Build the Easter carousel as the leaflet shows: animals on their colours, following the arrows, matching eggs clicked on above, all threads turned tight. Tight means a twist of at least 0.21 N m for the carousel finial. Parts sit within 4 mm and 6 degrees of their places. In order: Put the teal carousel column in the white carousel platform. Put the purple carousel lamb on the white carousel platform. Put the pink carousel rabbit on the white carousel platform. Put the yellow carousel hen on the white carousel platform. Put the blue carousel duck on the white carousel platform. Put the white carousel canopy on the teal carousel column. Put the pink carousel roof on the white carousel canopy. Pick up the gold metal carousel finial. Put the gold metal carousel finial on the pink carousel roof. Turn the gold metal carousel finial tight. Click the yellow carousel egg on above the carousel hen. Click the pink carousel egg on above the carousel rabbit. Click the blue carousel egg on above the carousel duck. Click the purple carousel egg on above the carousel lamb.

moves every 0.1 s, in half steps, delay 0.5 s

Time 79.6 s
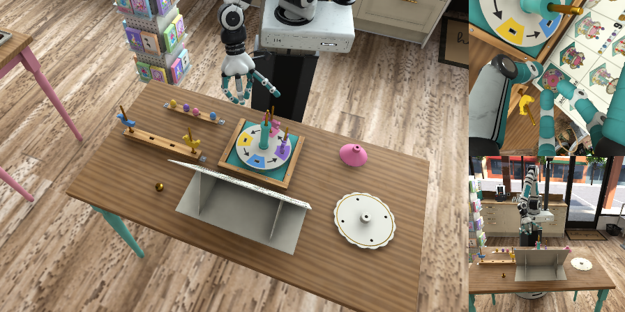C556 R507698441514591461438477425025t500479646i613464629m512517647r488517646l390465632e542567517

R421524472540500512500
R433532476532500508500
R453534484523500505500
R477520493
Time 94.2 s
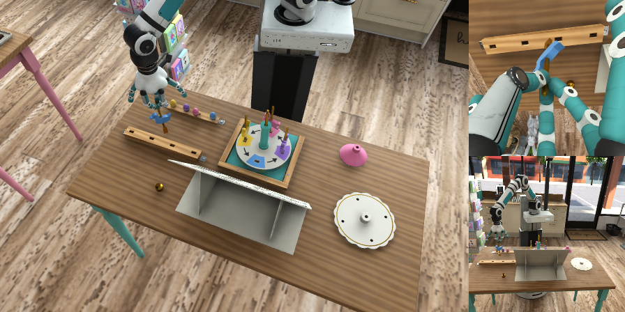C556 R439704441499600500522500403003t500492646i589471645m505507646r493509646l411471645e508587494

R602498472499404498500
R606500471502404499500
R612500469500404500500
R618502467500406500500
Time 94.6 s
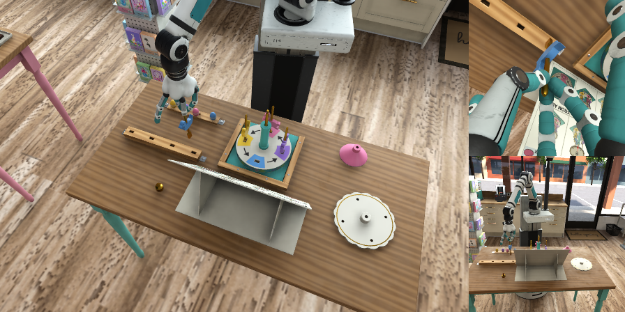C556 R461704434499600500582501442003t500492646i589471645m505507646r493509646l411471645e520581493

R622506468500414500500
R621510466500426500500
R604516471499444498500
R580524480501466497500
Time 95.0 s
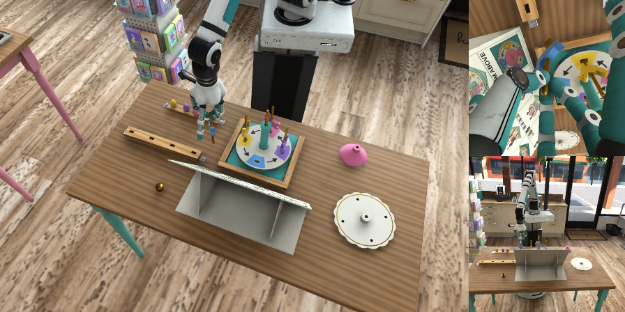C556 R481703428499600500600501502003t500492646i589471645m505507646r493509646l411471645e529577493

R549520488499484498500
R520508496t500509495m493493494r508492494
hold
hold
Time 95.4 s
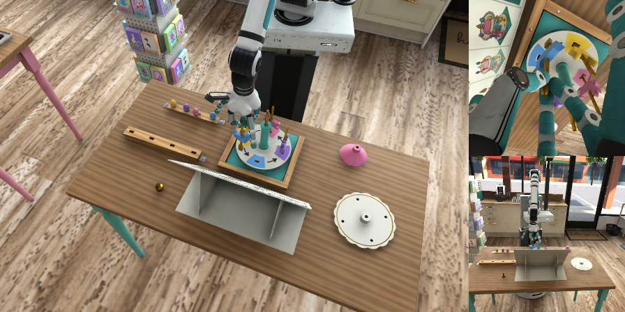C556 R510705420498600500572502569003t500492646i589471645m505507646r493509646l411471645e539575491

hold
R498500501
hold
R498504501
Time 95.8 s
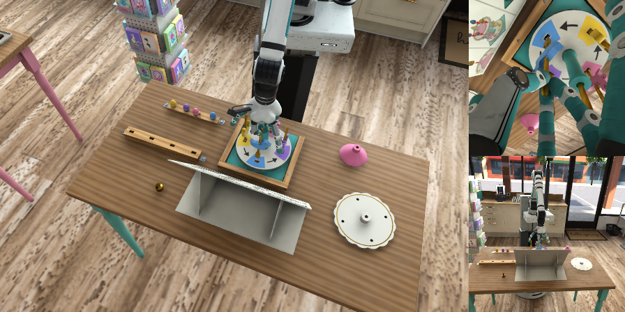C556 R522709416498600500560501580003t500492646i589471645m505507646r493509646l411471645e543576488

R497506499
R499508498
R499510498500498500500
R499510498
